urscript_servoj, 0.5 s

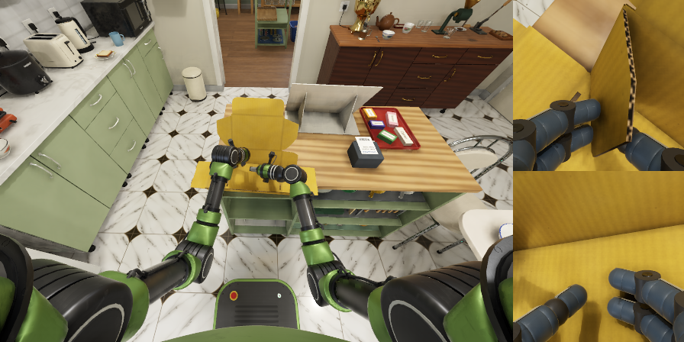R joints -11 6 98 56 -62 85, 619 -11 27, 58 29 -76, 2 -94 -34, 15, tips 0 -17 146, 12 16 146, -12 13 145. L joints -14 15 98 14 -69 124, 651 96 42, 39 22 -89, 49 -87 0, 0, tips 0 7 145, 12 -7 145, -12 -10 148. Torso joints 590. Base. Head 0 54. Camera 101 0 746, 58 0 -81, 0 -100 0
servoj([-0.1901, 0.1095, 1.7137, 0.9707, -1.0816, 1.4806]) # right
rq_move(224) # right
set_thumb([0.000, -0.017, 0.146]) # right
set_index([0.012, 0.016, 0.146]) # right
set_middle([-0.012, 0.013, 0.145]) # right
servoj([-0.2442, 0.2641, 1.7139, 0.2523, -1.1981, 2.1559]) # left
rq_move(255) # left
set_thumb([0.000, 0.007, 0.145]) # left
set_index([0.012, -0.007, 0.145]) # left
set_middle([-0.012, -0.010, 0.148]) # left
set_torso([0.590])
set_base([0.000, 0.000, 0.0000])
set_head([0.0010, 0.9490])

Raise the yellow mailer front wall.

servoj([-0.1894, 0.1091, 1.6757, 0.9834, -1.0688, 1.4552]) # right
rq_move(187) # right
set_index([0.012, 0.015, 0.146]) # right
set_middle([-0.012, 0.051, 0.150]) # right
servoj([-0.2982, 0.2641, 1.6433, 0.1011, -1.0932, 2.3393]) # left
set_thumb([0.000, -0.004, 0.140]) # left
set_index([0.012, -0.004, 0.144]) # left
set_middle([-0.012, 0.004, 0.142]) # left
set_torso([0.588])
set_base([0.000, 0.000, -0.0004])
